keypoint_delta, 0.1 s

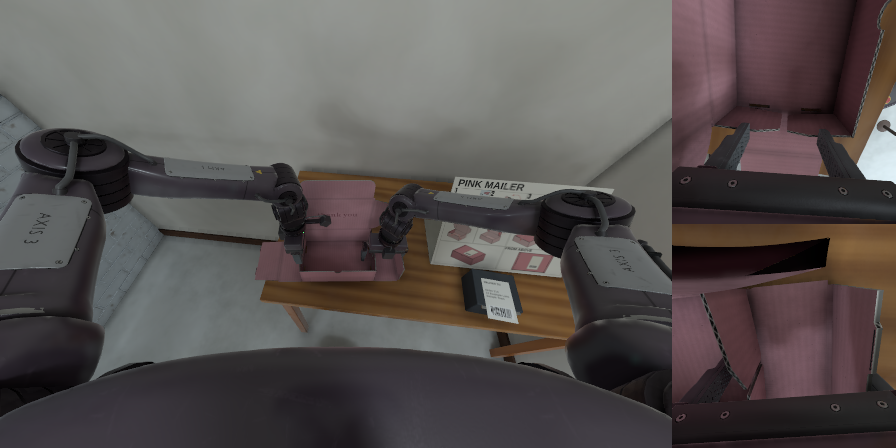R 150 696 346, -5 100 0, 100 5 0, 110. L -116 628 344, -1 100 2, 0 2 -100, 75. Base. Head 0 55. Camera 711, 0 82 57, 100 0 0

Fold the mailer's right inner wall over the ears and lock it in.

R499495501490492499480507501 L499513501500499491501501500 E499500
